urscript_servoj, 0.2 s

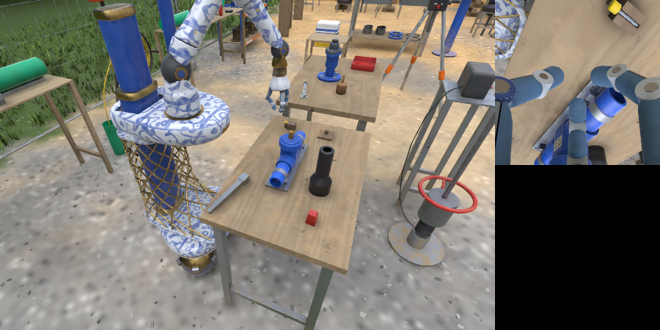R joints -54 32 -12 114 5 33 37, 374 285 846, 6 -3 -100, 100 6 6, 30, tips 0 -23 147, 20 11 147, -20 11 146. Torso joints 516. Base. Camera 711 -794 1433, -33 70 -64, 91 41 -2
servoj([-0.9439, 0.5619, -0.2052, 1.9948, 0.0819, 0.5777, 0.6448])
rq_move(202)
set_thumb([0.000, -0.023, 0.147])
set_index([0.020, 0.011, 0.147])
set_middle([-0.020, 0.011, 0.146])
set_torso([0.516])
set_base([0.000, 0.000, 0.0000])

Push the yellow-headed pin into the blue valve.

servoj([-0.9640, 0.6855, -0.1745, 1.9104, 0.1082, 0.5105, 0.6724])
set_index([0.020, 0.011, 0.146])
set_middle([-0.020, 0.012, 0.146])
set_base([0.000, 0.000, -0.0001])
